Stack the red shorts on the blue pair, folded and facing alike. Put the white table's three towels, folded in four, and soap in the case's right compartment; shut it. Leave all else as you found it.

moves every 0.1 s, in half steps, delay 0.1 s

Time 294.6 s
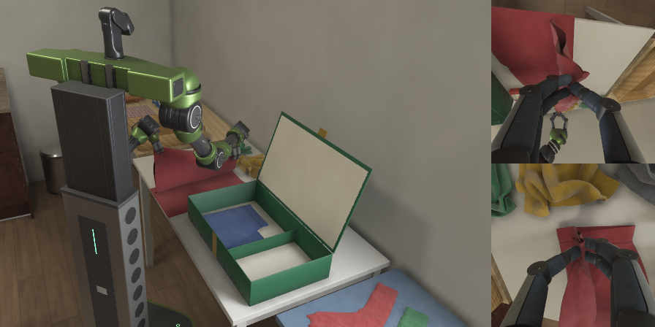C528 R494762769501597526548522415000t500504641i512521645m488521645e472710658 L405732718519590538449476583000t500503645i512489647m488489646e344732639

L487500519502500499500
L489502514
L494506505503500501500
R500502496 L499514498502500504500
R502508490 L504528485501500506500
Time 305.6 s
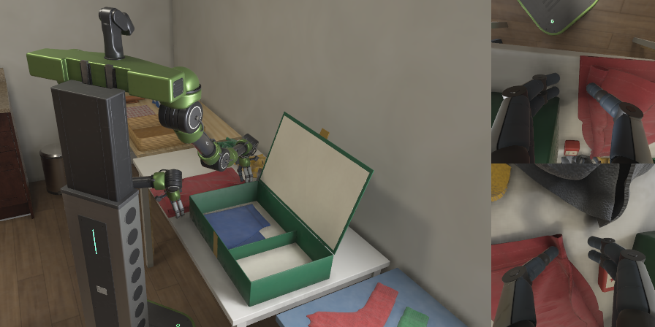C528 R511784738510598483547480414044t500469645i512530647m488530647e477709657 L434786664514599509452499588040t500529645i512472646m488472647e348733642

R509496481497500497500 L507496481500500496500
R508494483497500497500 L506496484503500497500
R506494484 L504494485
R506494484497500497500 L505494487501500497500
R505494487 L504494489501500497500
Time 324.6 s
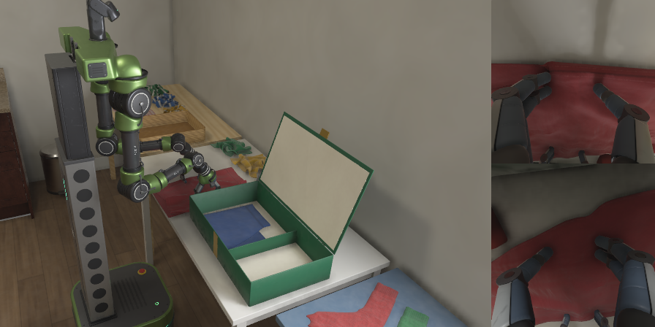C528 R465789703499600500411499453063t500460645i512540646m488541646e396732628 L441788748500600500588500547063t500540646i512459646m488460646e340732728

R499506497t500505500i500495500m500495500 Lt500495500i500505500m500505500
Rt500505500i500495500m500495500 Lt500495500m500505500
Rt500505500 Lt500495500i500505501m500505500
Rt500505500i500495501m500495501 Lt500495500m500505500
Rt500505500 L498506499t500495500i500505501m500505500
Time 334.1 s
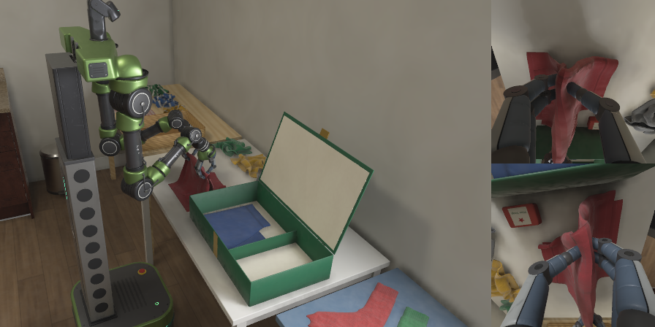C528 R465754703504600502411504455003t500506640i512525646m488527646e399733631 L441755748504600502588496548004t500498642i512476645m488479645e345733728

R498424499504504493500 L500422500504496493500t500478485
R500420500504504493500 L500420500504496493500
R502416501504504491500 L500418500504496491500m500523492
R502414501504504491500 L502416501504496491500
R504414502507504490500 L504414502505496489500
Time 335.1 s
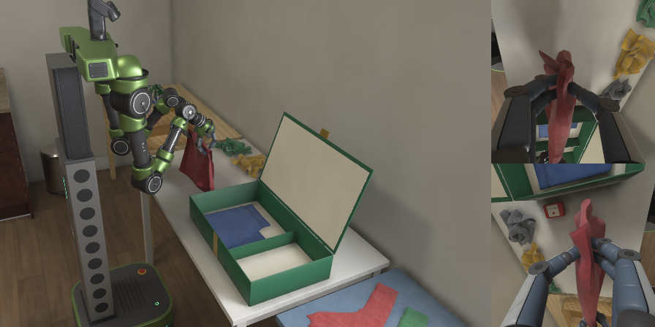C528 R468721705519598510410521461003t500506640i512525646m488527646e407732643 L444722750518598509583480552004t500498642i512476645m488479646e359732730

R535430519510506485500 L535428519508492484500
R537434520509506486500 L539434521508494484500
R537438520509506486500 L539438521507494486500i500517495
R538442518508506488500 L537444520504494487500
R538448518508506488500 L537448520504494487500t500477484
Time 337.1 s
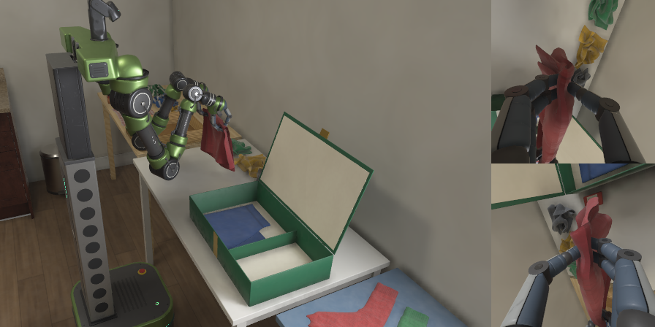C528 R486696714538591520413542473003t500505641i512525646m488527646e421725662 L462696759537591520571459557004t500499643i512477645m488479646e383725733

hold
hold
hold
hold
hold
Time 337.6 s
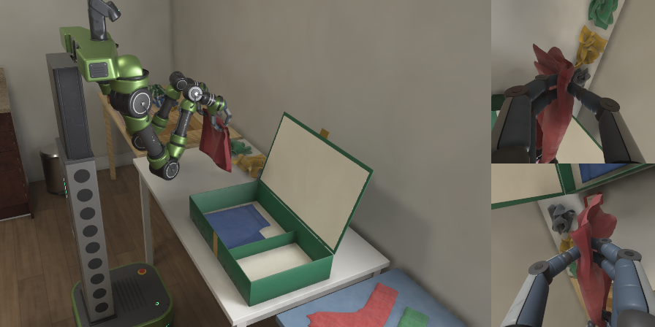C528 R486696714538591520413542473003t500505641i512525646m488527646e421725662 L462696759537591520571459557004t500499643i512477645m488479646e383725733

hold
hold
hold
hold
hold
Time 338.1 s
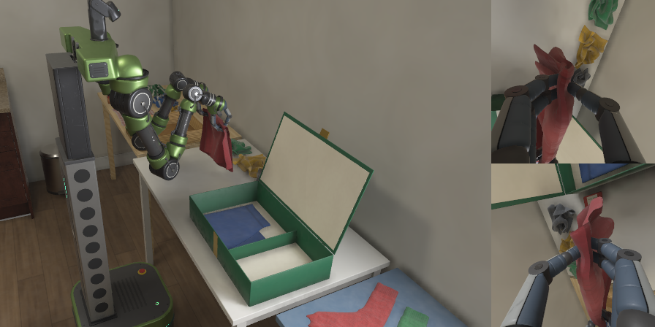C528 R486696714538591520413542474003t500505641i512525646m488527646e421725662 L462696759537591520571459557004t500499643i512477645m488479646e383725733

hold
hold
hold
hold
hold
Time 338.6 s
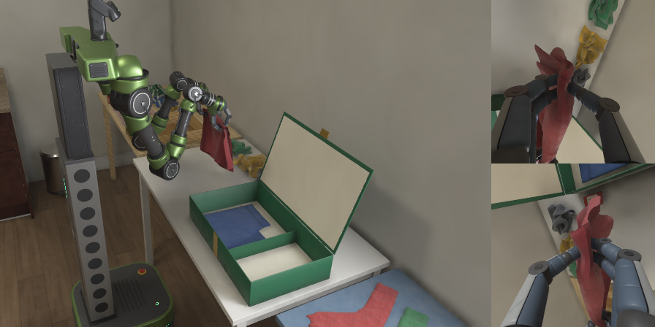C528 R486696714538591520413542473003t500505641i512525646m488527646e421725662 L462696759537591520571459557004t500499643i512477645m488479646e383725733

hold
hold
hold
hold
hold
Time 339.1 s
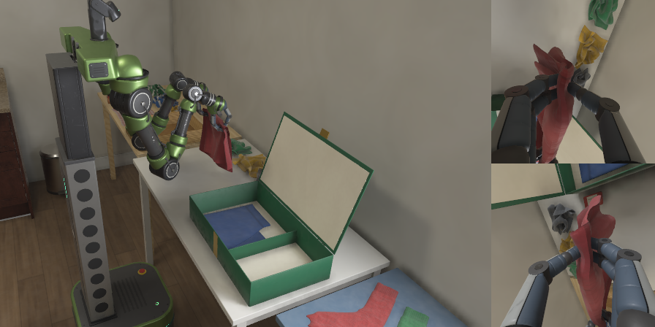C528 R486696714538591520413542473003t500505641i512525646m488527646e421725662 L462696759537591520571459557004t500499643i512477645m488479646e383725733

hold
B500495500
B500487500
B500476500
B499466500
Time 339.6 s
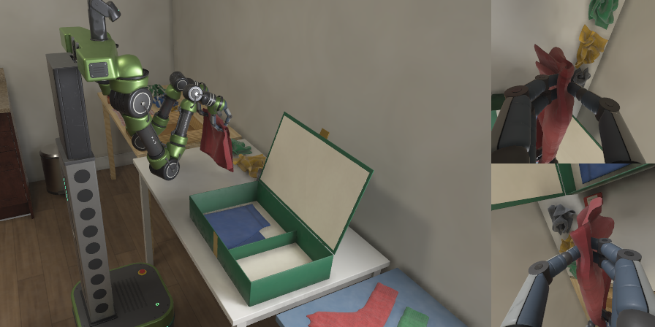C528 R486695713538591519413542473003t500505641i512525646m488527646e423725660 L463696758537591519571459557004t500499643i512477645m488479646e384725731

B499456499
B499448499
B500442499
L498498499 B499437500
B499433499
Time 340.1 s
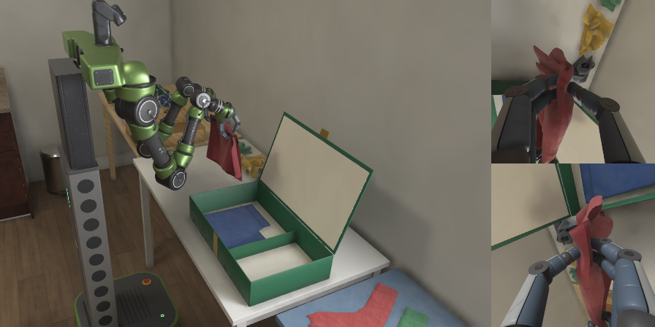C528 R498695691538591519413542474003t500505641i512525646m488527646e433725639 L474696736537591520571459557004t500499643i512477645m488479646e395725710

B499431499
B500431499
B499433499
B499436499
B499441499
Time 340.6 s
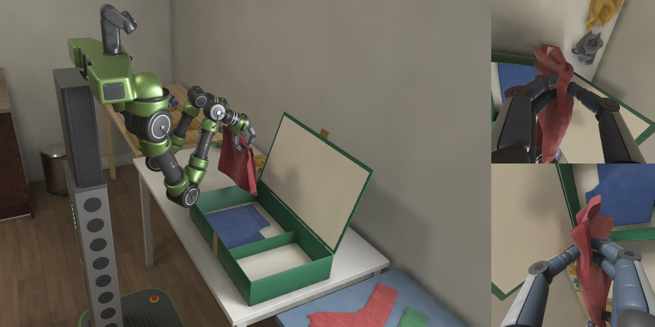C528 R515696659538591519413542474003t500506641i512525646m488527646e450725608 L491696705537591520571459556004t500499643i512477645m488479646e412725679

B500447500
B499455500
B499463500
B499473499
B500483499
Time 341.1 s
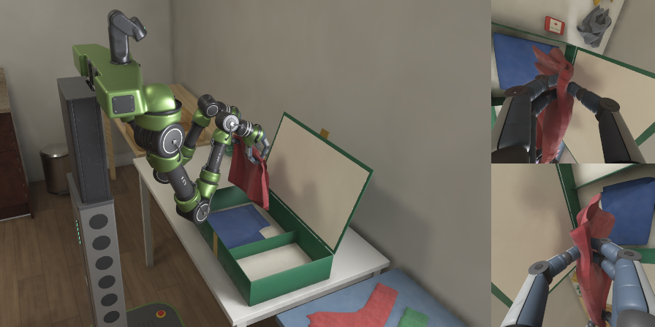C528 R527696635537591520413542474003t500506641i512525646m488527646e462725584 L504696681537591520571459556004t500499643i512477645m488479646e424725655

hold
hold
hold
hold
hold
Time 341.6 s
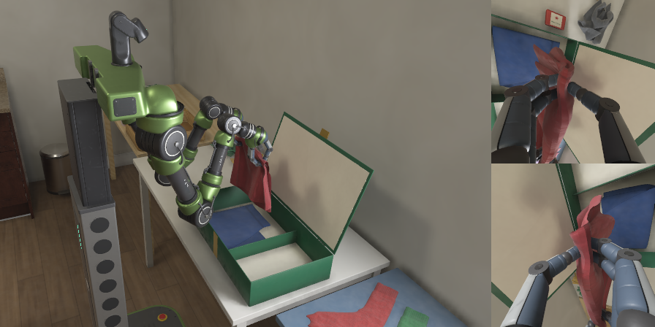C528 R529695633538591519413542474003t500506641i512525646m488527646e464725580 L505696678537591519571459556004t500499643i512477645m488479646e426725652

hold
hold
hold
hold
hold
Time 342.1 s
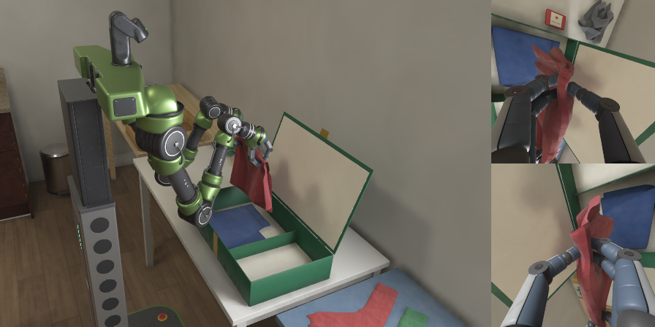C528 R529696632538591519413542474003t500506641i512525646m488527646e464725580 L506696677537591519572459556004t500499643i512477645m488479646e426725652

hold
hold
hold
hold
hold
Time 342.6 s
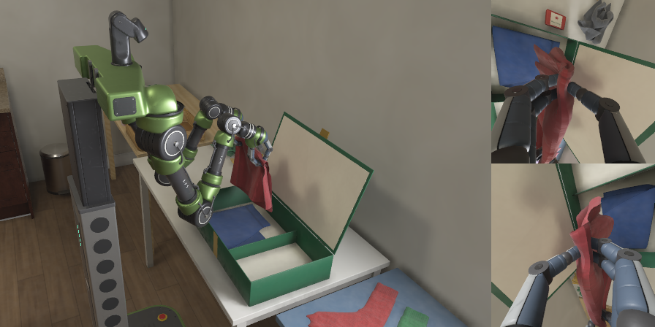C528 R529696632538591519413542474003t500506641i512525646m488527646e464725580 L506696678537591519572459556004t500499643i512477645m488479646e426725652

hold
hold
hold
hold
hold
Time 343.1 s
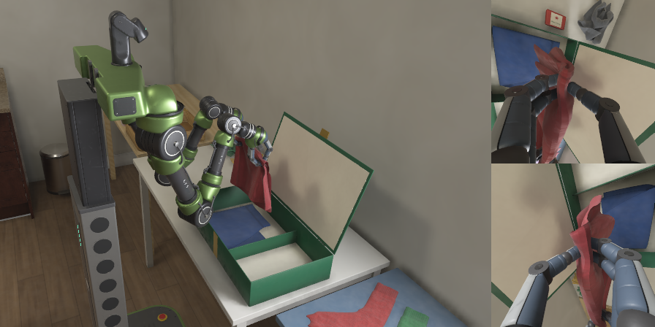C528 R529696632538591519413542474003t500506641i512525646m488527646e464725580 L506696678537591519572459556004t500499643i512477645m488479646e426725652

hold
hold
R509504504 L509504504
R520508509499500502500 L521508508499500502500
R532514513498500504500 L530512512
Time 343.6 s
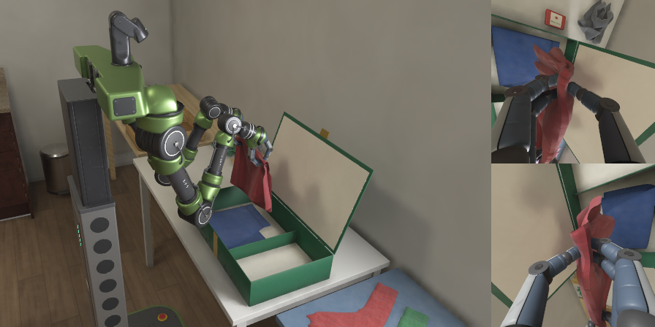C528 R530696633538591519413542474003t500506641i512525646m488527646e464725580 L506696678537591519572459556004t500499643i512477645m488479646e426725652

R533516514 L532514513498500504500
R533518514498500504500 L532518513
R532518513 L530518512498500504500
R530518512498500504500 L528518511
R528520511 L527520513498498504500
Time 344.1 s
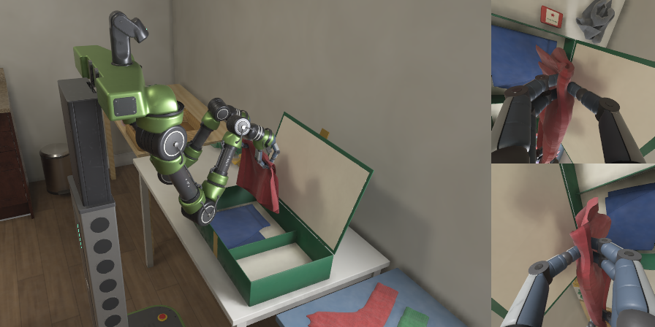C528 R537700636535592518412539474003t500506641i512525646m488527646e467724581 L513700681535592518573461557004t500499643i512477645m488479646e429724653

R526522510500500504500 L525524512
R525526512500500504500 L525526512498498504500
R523528511 L523528509
R522530510498500504500 L521528508498500504500
R518532509498500504500 L518530509
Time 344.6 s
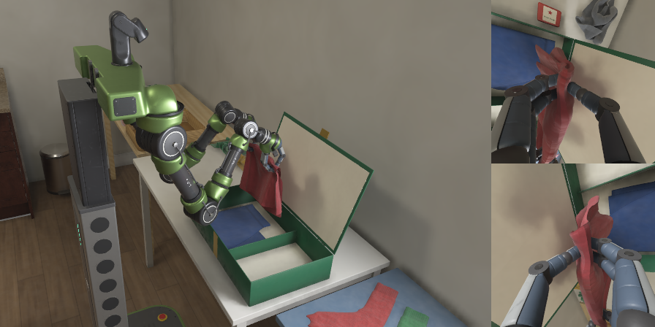C528 R543705638532593517411536473003t500506641i512525646m488527646e469723581 L519705683532593518573464558004t500499643i512477645m488479646e430723654

R514534507498500504500 L514534507496500503500
R513536506498498504500 L513538506496500503500
R511540505498498504500 L509542504498500504500
R509546504498498504500 L509546504498502504500
R507552503498498504500 L506550505
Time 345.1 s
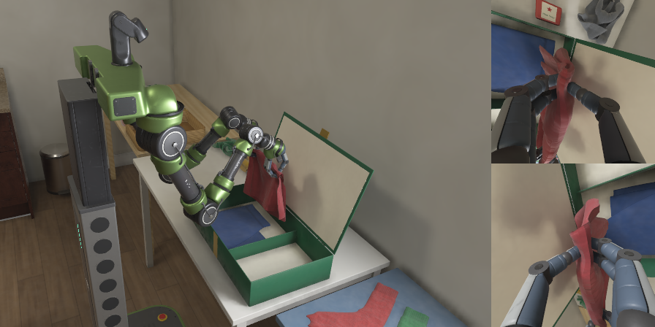C528 R546713640529594516410533472003t500506641i512525646m488527646e469724580 L522713685530594516574467558004t500499643i512477645m488479646e429723655

R504554502496498503500 L505552504498502504500
R500556500496498503500 L500554500498502504500
R495556497496498505500 L495556497499502506500
R489556495497498505500 L489558495499502506500
R486554493497498507500 L484556492497502507500
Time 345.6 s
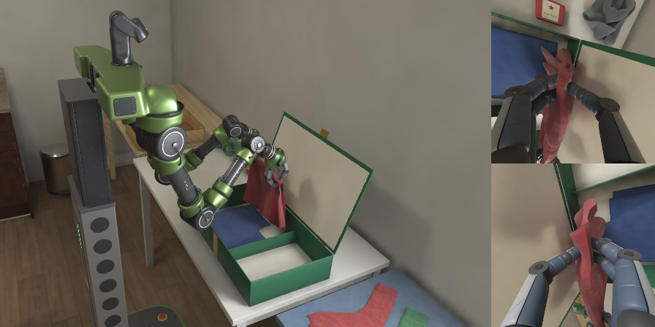C528 R547725640526595514409529470003t500506641i512525646m488527646e467726576 L523725685526595514576470557004t500499643i512477645m488479646e425725654

R480556491497498507500 L479556488497502507500
R475552488497496505500 L476550486497504505500
R470548484497496505500 L472548484497504505500m500523491
R465544481 L466544484
R461542479496498505500 L460542481497502505500
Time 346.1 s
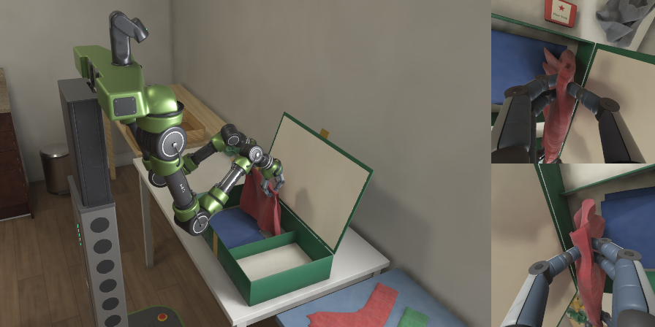C528 R542737638522597512409525467003t500506640i512525646m488527646e462728572 L519736683522597512579475556004t500498643i512477645m488479646e418728653

R458540477 L458540477
R456540477496496505500 L454540476499504506500
R452538475 L452538475
R450536474497496505500 L450538474497504505500
R449536473 L449536473
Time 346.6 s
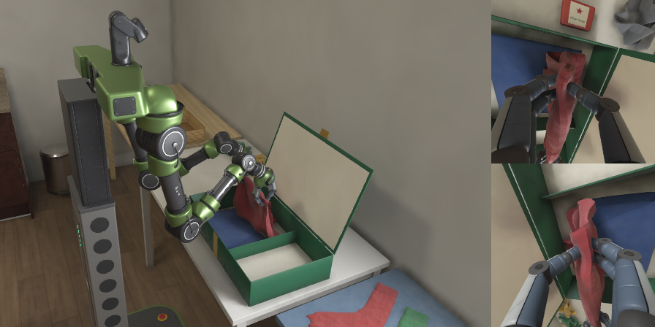C528 R535745634519598510409522465003t500506640i512525646m488527646e455731565 L511744679519598511581478555004t500498643i512476645m488479646e409730651

R449536473497498505500 L449536473497502505500
R450536474497498505500 L450536474497502505500
R454536476496496505500 L454534476497504505500
R456536477496496505500 L456534477497504505500
R458534477497496505500 L458534477497504505500
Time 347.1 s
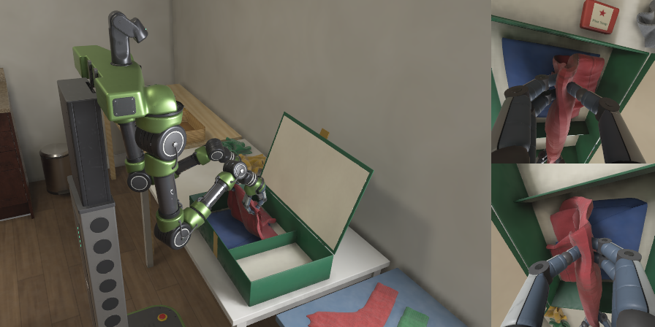C528 R524752629516598509409518463003t500506640i512525646m488527646e447732557 L501752674516598508582482554004t500498642i512476645m488479646e398732649

R459534478497496505500 L459534478499502506500
R460532481497496505500 L460532481497502505500
R460532481497498505500 L460532481497504505500
R462530482497498505500 L462532482497504505500
R463530480497498507500 L463532480497504505500
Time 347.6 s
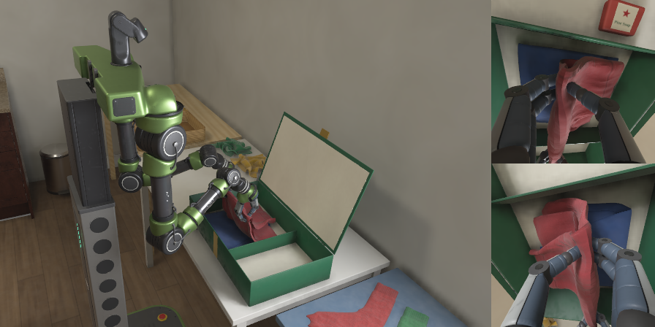C528 R516760624512599507409514460003t500506640i512525646m488527646e441733550 L493759670512599507584486552004t500498642i512476645m488479646e389733648

R465530481495496506500 L465530481497502505500
R467530482 L467528482497502505500
R468528484497496505500 L468526483497502505500
R468528483 L468526484497504505500
R469526485497498505500 L469526485497504505500i500518494
